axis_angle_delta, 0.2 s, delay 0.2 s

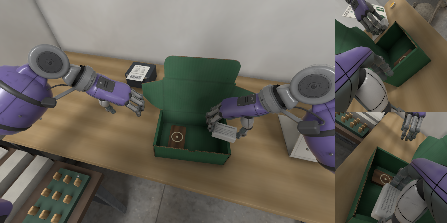R 448 -83 130, 0 1 -100, 11 99 1, 61, tips 14 10 124, 21 85 125, 4 86 125, -13 83 121. L 442 223 139, 24 -2 -97, -14 99 -5, 68, tips 15 -5 124, 21 -88 125, 4 -88 125, -13 -89 121. Base. Camera 169 19 506, 63 16 -76, 24 -97 0

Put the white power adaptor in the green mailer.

right position: -1.3 4.5 -0.2; rotation: -0.02 -0.01 1.00 12.4; gripper: 4.6; thumb: 0.2 2.0 -0.2; index: 0.0 -1.2 -0.1; middle: 0.0 -0.6 -0.1; ring: 0.1 -0.3 0.0
left position: 0.0 0.0 0.0; rotation: -0.98 -0.14 -0.12 0.1; gripper: 6.8; thumb: 0.0 0.0 0.0; index: 0.0 0.0 0.0; middle: 0.0 -0.1 0.0
